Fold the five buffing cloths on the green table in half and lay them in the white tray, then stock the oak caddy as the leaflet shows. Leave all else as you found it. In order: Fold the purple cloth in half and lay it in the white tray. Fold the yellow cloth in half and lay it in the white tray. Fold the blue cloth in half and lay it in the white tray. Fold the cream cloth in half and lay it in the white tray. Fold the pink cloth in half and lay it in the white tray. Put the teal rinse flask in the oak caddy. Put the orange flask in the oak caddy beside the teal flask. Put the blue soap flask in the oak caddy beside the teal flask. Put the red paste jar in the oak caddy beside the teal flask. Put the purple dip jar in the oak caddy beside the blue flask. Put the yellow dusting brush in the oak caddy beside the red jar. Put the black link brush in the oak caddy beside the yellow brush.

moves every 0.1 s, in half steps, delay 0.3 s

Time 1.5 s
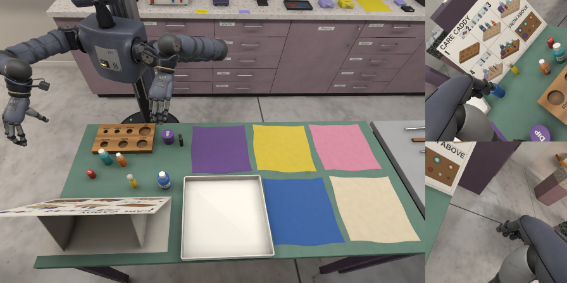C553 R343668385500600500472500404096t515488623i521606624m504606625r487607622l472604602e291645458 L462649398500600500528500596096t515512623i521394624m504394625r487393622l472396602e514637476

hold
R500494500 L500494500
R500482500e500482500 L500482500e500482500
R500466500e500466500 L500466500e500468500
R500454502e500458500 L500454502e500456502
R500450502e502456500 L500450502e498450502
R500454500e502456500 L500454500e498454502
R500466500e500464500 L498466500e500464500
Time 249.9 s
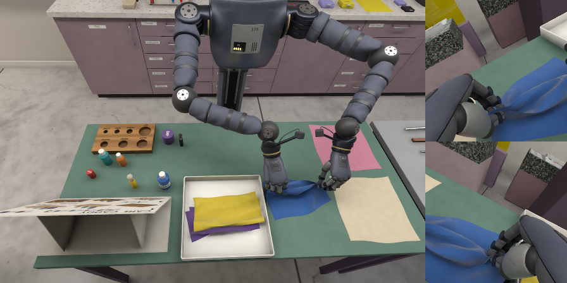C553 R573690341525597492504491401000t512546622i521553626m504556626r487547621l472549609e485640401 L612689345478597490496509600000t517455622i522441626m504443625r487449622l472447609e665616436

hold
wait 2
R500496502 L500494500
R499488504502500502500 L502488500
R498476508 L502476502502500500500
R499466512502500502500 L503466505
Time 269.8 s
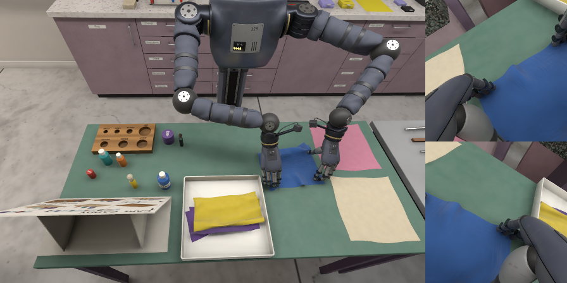C553 R573699363517598512504511401096t515488623i522606624m504608625r487607622l472604602e485644403 L614699370481598510496489599096t515512623i521394624m504393625r487393622l472396602e671615445

R496506460 L501504457m499497499
R498506461 L503504458
R500506463 L503504460m499498499
R499506465 L500504461m500498500
R499506465 L500504461m500499500
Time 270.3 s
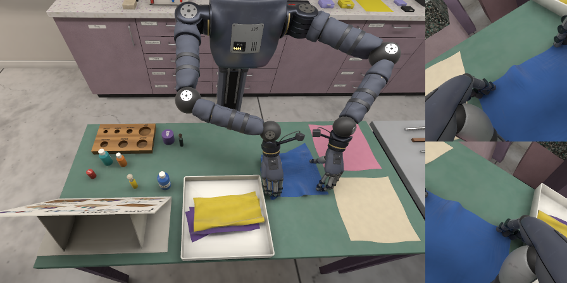C553 R572699353517598512504511401096t515488623i522606624m504606626r487607622l472604602e487642402 L615699358481598510496488599096t515512623i521394624m504392625r487393622l472396602e666615437

R499506465 L502504464
R499506467 L501504466m500498500
R499506469 L501504467
R500506471 L501504469e482498480
R500506473 L500504471
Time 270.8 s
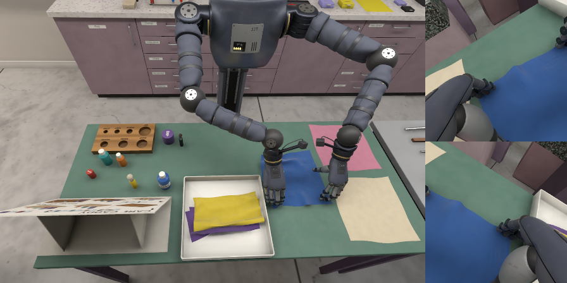C553 R573699344517598512504511401096t515488623i522606624m504606626r487607622l472604602e492641401 L615699348481598511496488599096t515512623i521394624m504394625r487393622l472396602e661616430

R499506475m500507498 L502504474m500497500
R499506477 L501504476
R500506480 L503502478
R499498487500500500500e505490497 L501496488500500500500
R498488498498500500500m500504500e491488494 L498488498498500500500m500497500
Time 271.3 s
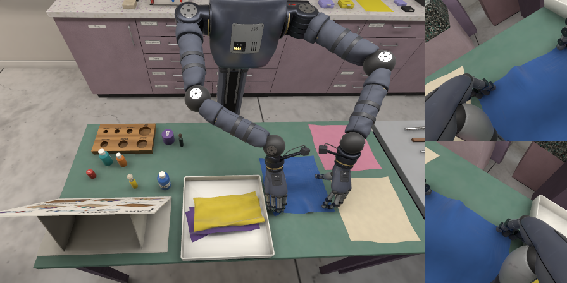C553 R573699338517598512504511401096t515488623i522606624m504608625r487607622l472604602e496639401 L615699341481598511496488599096t515512623i521394624m504394625r487393622l472396602e657616426

R500478508494500499500m500500501 L501478506494500499500m499500500
R502474519492500498500m500495501 L500474516490500500500m500502500
R502476529490500500500m500494501 L499476524488500499500
R503482533488500499500 L498484528488500499500
R503494533488500499500 L498492530488500499500
